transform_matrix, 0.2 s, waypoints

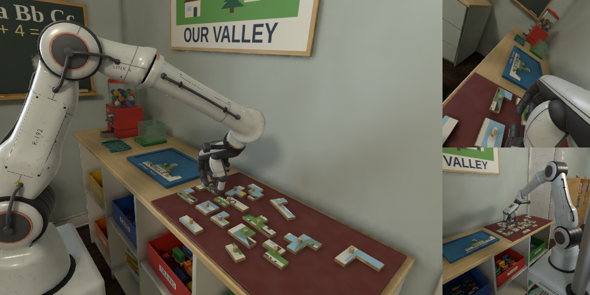R 551 -43 59, 1 3 -100, 16 99 3, 7, tips 24 46 154, 25 88 157, 9 61 105, -14 57 94, -31 56 84. Base. Camera 50 -639 479, 63 70 -33, 75 -65 5
matrix: -0.987 0.160 0.008 0.551 0.160 0.987 0.028 -0.043 -0.004 0.029 -1.000 0.059; gripper: 0.007; thumb: 0.024 0.046 0.154; index: 0.025 0.088 0.157; middle: 0.009 0.061 0.105; ring: -0.014 0.057 0.094; little: -0.031 0.056 0.084
base: 0.000 0.000 0.000

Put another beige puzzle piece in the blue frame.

matrix: -0.969 0.245 -0.001 0.546 0.245 0.969 0.011 -0.113 0.003 0.010 -1.000 0.058; thumb: 0.024 0.047 0.154; index: 0.025 0.087 0.156; ring: -0.014 0.057 0.093; little: -0.030 0.056 0.084
